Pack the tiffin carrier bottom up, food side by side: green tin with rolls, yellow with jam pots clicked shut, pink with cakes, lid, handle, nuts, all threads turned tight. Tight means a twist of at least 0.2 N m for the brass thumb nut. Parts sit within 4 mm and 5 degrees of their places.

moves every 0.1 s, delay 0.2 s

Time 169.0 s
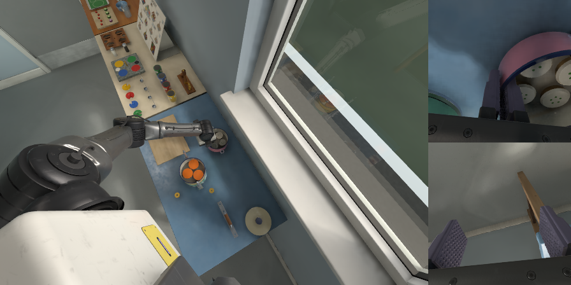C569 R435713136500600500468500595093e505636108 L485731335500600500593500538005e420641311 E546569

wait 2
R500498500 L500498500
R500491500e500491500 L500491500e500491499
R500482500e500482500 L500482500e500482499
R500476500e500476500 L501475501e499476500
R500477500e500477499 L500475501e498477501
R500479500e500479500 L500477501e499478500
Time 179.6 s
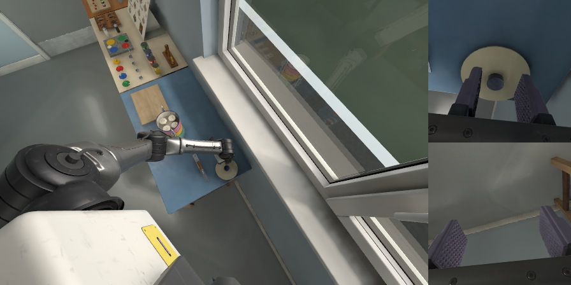C569 R438712138500600500468500595093e507635109 L513733314499600500588501547044e442648303 E546569

L513523475
L512523479501500499500
L507521488
L502518495
L500511500
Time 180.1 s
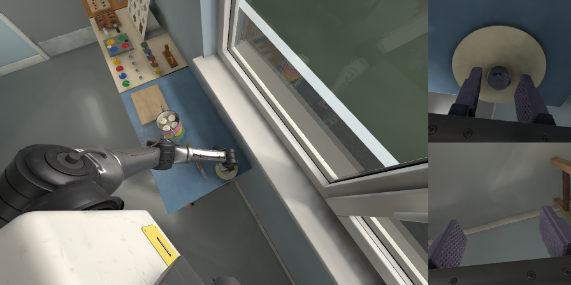C569 R438711138500600500468500595093e507635109 L518744304500600500588500547044e452651295 E546569

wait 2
L500500500500500500460
L500500500500500500460
L500500500500500500460
hold
L500500500500500500460
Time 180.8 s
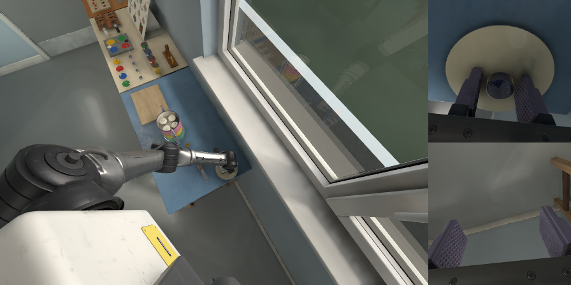C569 R438712138500600500468500595093e507635109 L518747304500600500588500547044e454651293 E546569

L500500500500500500467
hold
hold
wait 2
L500481500
L500462500
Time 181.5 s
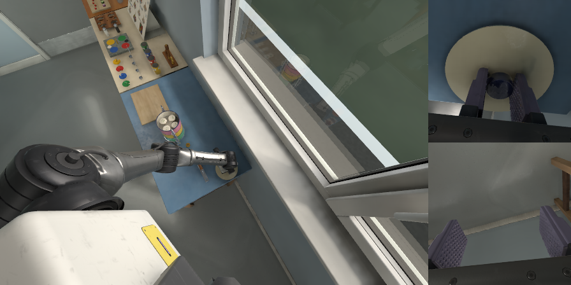C569 R438712138500600500468500595093e507635109 L518747304500600500588500547030e454651293 E546569

L499450501500499500500
L500447500499498501500
L501444500499497501500
L501443501500497500500
L498444502500497500500
